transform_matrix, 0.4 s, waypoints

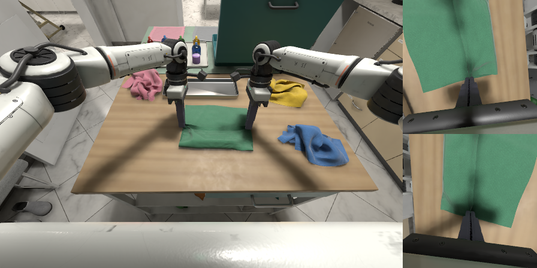R 512 -189 840, -27 0 -96, 96 -6 -27, 2. L 521 77 842, -28 0 -96, -96 7 28, 2. Base. Head 0 55. Camera 142 0 1311, 57 0 -82, 0 -100 0
right matrix: 0.062 0.960 -0.272 0.512 0.998 -0.064 0.000 -0.189 -0.017 -0.272 -0.962 0.840; gripper: 0.002
left matrix: -0.068 -0.958 -0.279 0.521 -0.997 0.072 -0.003 0.077 0.023 0.278 -0.960 0.842; gripper: 0.002
base: 0.000 0.000 0.000
head: -0.001 0.962

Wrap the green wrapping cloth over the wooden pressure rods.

right matrix: 0.063 0.974 -0.217 0.524 0.998 -0.065 0.001 -0.192 -0.013 -0.217 -0.976 0.841; gripper: 0.000
left matrix: -0.070 -0.972 -0.224 0.534 -0.997 0.072 -0.003 0.077 0.019 0.223 -0.975 0.842; gripper: 0.005
